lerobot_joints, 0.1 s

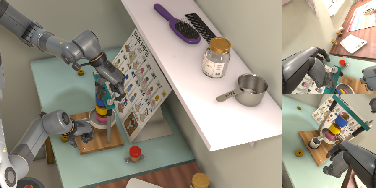R joints -5 59 -57 127 -6 -46 55, 359 -140 81, 0 0 -100, 91 42 0, 29, tips 16 24 123, 26 70 125, 6 69 124, -13 40 67. L joints 34 15 -53 111 20 -81 32, 485 -111 262, 0 -2 -100, -77 64 -2, 21, tips 17 -21 109, 26 -73 112, 6 -43 77, -13 -40 67. Torso joints 762. Base. Camera 139 -1202 1350, 29 67 -68, 94 -32 8
{"right_j1.pos": -5.0, "right_j2.pos": 59.3, "right_j3.pos": -56.9, "right_j4.pos": 126.9, "right_j5.pos": -6.2, "right_j6.pos": -45.8, "right_j7.pos": 54.5, "right_grip.pos": 30, "right_thumb_x.pos": 16.4, "right_thumb_y.pos": 24.3, "right_thumb_z.pos": 123.3, "right_index_x.pos": 25.6, "right_index_y.pos": 69.5, "right_index_z.pos": 124.6, "right_middle_x.pos": 5.6, "right_middle_y.pos": 69.3, "right_middle_z.pos": 124.1, "right_ring_x.pos": -13.1, "right_ring_y.pos": 40.3, "right_ring_z.pos": 66.7, "left_j1.pos": 34.2, "left_j2.pos": 14.8, "left_j3.pos": -52.9, "left_j4.pos": 111.3, "left_j5.pos": 19.7, "left_j6.pos": -80.9, "left_j7.pos": 32.3, "left_grip.pos": 22, "left_thumb_x.pos": 17.2, "left_thumb_y.pos": -20.6, "left_thumb_z.pos": 109.2, "left_index_x.pos": 26.3, "left_index_y.pos": -73.3, "left_index_z.pos": 112.1, "left_middle_x.pos": 5.6, "left_middle_y.pos": -43.3, "left_middle_z.pos": 77.4, "left_ring_x.pos": -13.1, "left_ring_y.pos": -40.4, "left_ring_z.pos": 66.9, "t1.pos": 762.3, "forward.pos": 0.0, "left.pos": 0.0, "turn_left.pos": 0.0}

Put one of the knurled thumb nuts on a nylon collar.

{"right_j1.pos": -5.0, "right_j2.pos": 59.3, "right_j3.pos": -56.9, "right_j4.pos": 126.9, "right_j5.pos": -6.2, "right_j6.pos": -45.8, "right_j7.pos": 54.5, "right_grip.pos": 30, "right_thumb_x.pos": 16.5, "right_thumb_y.pos": 25.0, "right_thumb_z.pos": 123.3, "right_index_x.pos": 25.9, "right_index_y.pos": 69.6, "right_index_z.pos": 124.6, "right_middle_x.pos": 5.6, "right_middle_y.pos": 69.6, "right_middle_z.pos": 124.1, "right_ring_x.pos": -13.4, "right_ring_y.pos": 40.8, "right_ring_z.pos": 66.3, "left_j1.pos": 34.2, "left_j2.pos": 14.8, "left_j3.pos": -52.9, "left_j4.pos": 111.2, "left_j5.pos": 19.7, "left_j6.pos": -80.9, "left_j7.pos": 32.3, "left_grip.pos": 72, "left_thumb_x.pos": 16.6, "left_thumb_y.pos": 5.3, "left_thumb_z.pos": 123.3, "left_index_x.pos": 28.9, "left_index_y.pos": -103.0, "left_index_z.pos": 124.2, "left_middle_x.pos": 5.6, "left_middle_y.pos": -85.2, "left_middle_z.pos": 121.8, "left_ring_x.pos": -13.2, "left_ring_y.pos": -40.5, "left_ring_z.pos": 66.6, "t1.pos": 762.2, "forward.pos": -0.1, "left.pos": 0.0, "turn_left.pos": 0.0}
